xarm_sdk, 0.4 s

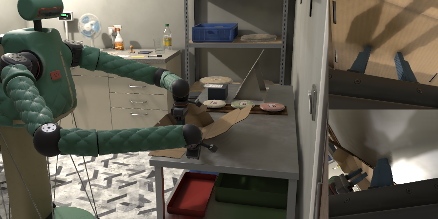R 905 -211 15, -4 79 -62, -1 -62 -79, 0. L 775 15 15, 0 0 -100, 2 -100 0, 50. Base. Camera 1243 -1705 666, -29 91 -29, 95 29 -4
right.set_servo_cartesian([905.2, -211.0, 15.4, -128.1, 1.9, 1.1])
right.set_gripper_position(0)
left.set_servo_cartesian([775.3, 14.9, 14.8, 180.0, -0.2, 1.0])
left.set_gripper_position(387)
base.move(0.0, 0.0, 0.0)

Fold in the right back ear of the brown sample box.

right.set_servo_cartesian([886.9, -187.4, 36.4, -128.2, 1.6, 0.6])
left.set_servo_cartesian([774.6, 15.3, 5.0, 179.9, -0.1, 1.1])
base.move(0.0, -0.1, 0.0)
